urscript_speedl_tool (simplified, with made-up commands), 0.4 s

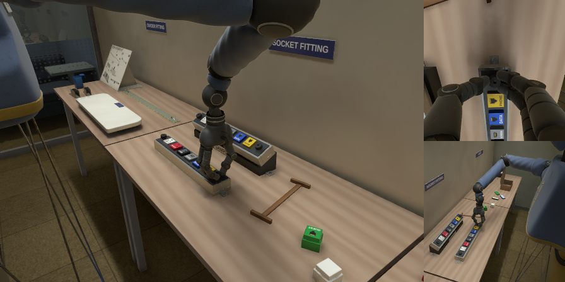R -2 544 900, 0 100 0, -88 0 -48, 13, tips 0 -20 176, 15 13 177, -15 17 178. Base. Camera 1396, -2 43 90, 100 4 0

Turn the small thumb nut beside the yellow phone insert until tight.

speedl(in_tool([0.001, 0.001, -0.003, 0.01, 0.00, 1.41]), a=5)
rq_move(255)
set_thumb([0.000, 0.000, 0.000])
set_index([0.000, 0.009, 0.007])
set_middle([0.000, -0.008, -0.003])
set_base([0.000, 0.000, 0.000])
